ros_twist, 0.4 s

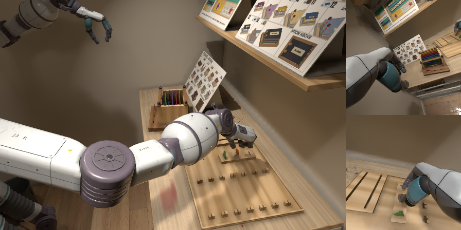R 969 -287 85, 15 30 -94, 89 -46 0, 9, tips 21 37 153, 23 79 155, 9 54 92. L 588 393 461, 11 -1 -99, -99 11 -11, 30, tips 21 -33 153, 30 -83 155, 6 -83 155. Base. Camera 408 -855 746, 34 77 -54, 90 -44 -5

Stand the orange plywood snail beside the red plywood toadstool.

right_twist: {linear: {x: -0.002, y: -0.001, z: -0.032}, angular: {x: -0.02, y: -0.02, z: -0.02}}
right_gripper: {position: 0.009}
right_thumb: {thumb_x: 0.000, thumb_y: 0.000, thumb_z: 0.000}
right_index: {index_x: 0.000, index_y: 0.000, index_z: 0.000}
right_middle: {middle_x: 0.000, middle_y: 0.000, middle_z: 0.000}
left_twist: {linear: {x: 0.000, y: 0.000, z: 0.000}, angular: {x: 0.00, y: 0.00, z: 0.00}}
left_gripper: {position: 0.030}
left_thumb: {thumb_x: 0.000, thumb_y: 0.000, thumb_z: 0.000}
left_index: {index_x: 0.000, index_y: 0.000, index_z: 0.000}
left_middle: {middle_x: 0.000, middle_y: 0.000, middle_z: 0.000}
cmd_vel: {linear: {x: 0.000, y: 0.000}, angular: {z: 0.000}}
